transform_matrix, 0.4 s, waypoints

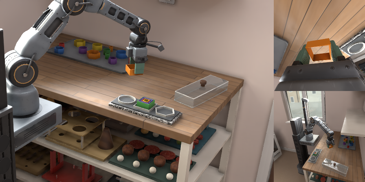R 514 -245 95, 0 0 -100, -67 -74 0, 60. Base. Camera -1087 -1094 827, 80 42 -42, 49 -87 7
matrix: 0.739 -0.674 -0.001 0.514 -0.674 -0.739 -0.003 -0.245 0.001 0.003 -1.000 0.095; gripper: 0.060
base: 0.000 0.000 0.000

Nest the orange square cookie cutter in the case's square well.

matrix: 0.958 -0.288 -0.001 0.418 -0.288 -0.958 -0.001 -0.331 0.000 0.001 -1.000 0.095; gripper: 0.054
